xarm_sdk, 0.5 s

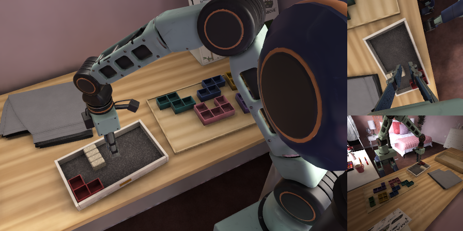R 445 295 119, 0 0 -100, -100 4 0, 24. Camera -118 366 876, 59 -29 -76, -45 -89 -2
arm.set_servo_cartesian([445.1, 295.1, 119.0, -179.8, 0.3, -92.3])
arm.set_gripper_position(148)

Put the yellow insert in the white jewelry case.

arm.set_servo_cartesian([476.5, 174.8, 118.8, -179.8, 0.1, -93.6])
